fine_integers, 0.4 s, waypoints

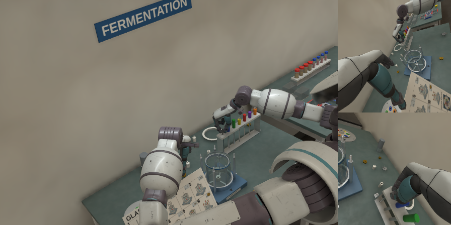R 798 -197 173, 0 0 -100, 82 57 0, 0, tips 21 45 153, 25 68 155, 9 54 82. L 610 211 328, 1 1 -100, -67 74 0, 119, tips 21 14 152, 30 -130 154, 6 -130 154. Base. Camera -360 892 1378, 70 -46 -55, -61 -79 -12
79820,-19661,17268,-14568,-27805,-32,0,2074,4517,15279,2465,6750,15483,869,5401,8245,60966,21117,32800,-11221,29262,81,11900,2150,1364,15191,2991,-12961,15360,582,-13013,15448,0,0,0

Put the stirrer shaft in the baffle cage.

79781,-19682,23804,-14571,-27807,-31,0,2232,5876,14862,2688,5404,14982,871,5499,7895,60953,21127,32847,-11220,29259,79,11900,2150,1364,15191,2991,-12959,15360,582,-13010,15449,1,3,2
